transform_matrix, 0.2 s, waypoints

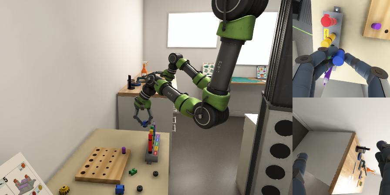R 569 -374 320, 80 -25 -54, 52 -16 84, 126, tips 0 -75 146, 12 74 147, -12 74 147. L 478 42 179, -7 -2 -100, 94 34 -7, 7, tips 0 12 143, 12 -14 146, -12 -12 145. Base. Camera 73 888 594, 40 -87 -28, -91 -42 0
right matrix: 0.298 0.520 0.801 0.569 0.955 -0.164 -0.249 -0.374 0.002 0.838 -0.545 0.320; gripper: 0.126; thumb: 0.000 -0.075 0.146; index: 0.012 0.074 0.147; middle: -0.012 0.074 0.147
left matrix: -0.337 0.939 -0.067 0.478 0.942 0.336 -0.018 0.042 0.006 -0.069 -0.998 0.179; gripper: 0.007; thumb: 0.000 0.012 0.143; index: 0.012 -0.014 0.146; middle: -0.012 -0.012 0.145
base: 0.000 0.000 0.000

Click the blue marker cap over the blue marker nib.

right matrix: 0.297 0.519 0.801 0.569 0.955 -0.163 -0.248 -0.374 0.002 0.839 -0.544 0.320
left matrix: -0.304 0.950 -0.077 0.471 0.953 0.303 -0.019 -0.024 0.006 -0.079 -0.997 0.175; gripper: 0.000; thumb: 0.000 -0.010 0.132; index: 0.012 0.009 0.135; middle: -0.012 0.006 0.137
